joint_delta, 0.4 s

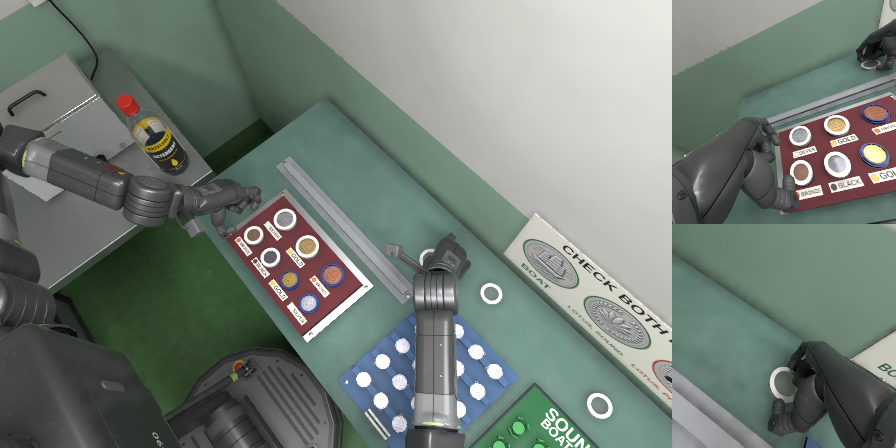R joints 64 22 -72 70 50 -49 45, 622 -52 -8, -4 25 -97, 99 16 0, 30, tips 16 16 107, 16 78 108, 6 43 74, -10 40 66, -21 39 59. L joints 94 80 -113 139 36 -56 91, 372 253 83, 4 -24 -97, -99 -17 0, 30, tips 15 -16 107, 16 -78 107, 6 -44 74, -10 -40 66, -22 -39 60. Torso joints 278. Base. Camera 337 -203 911, 19 35 -92, 76 -64 -9

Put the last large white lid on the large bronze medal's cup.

R502504502508499495503497t500502500i500498499m500500497r500500497l501500497 L500500500500500500500501t499500500i500500500m500501499r500500499l501500499
